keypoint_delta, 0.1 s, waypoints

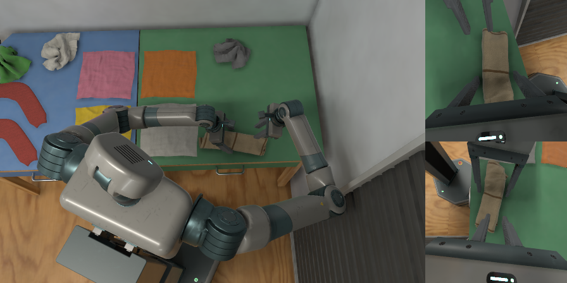R 197 1433 560, -34 94 6, 8 -3 100, 35. L 87 1507 550, 41 91 -3, -8 0 -100, 99. Base. Camera 2357, 1 94 34, 100 -1 0

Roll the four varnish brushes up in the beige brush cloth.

R500501508499499498497502488 L502509501500499498500501498 B500501499
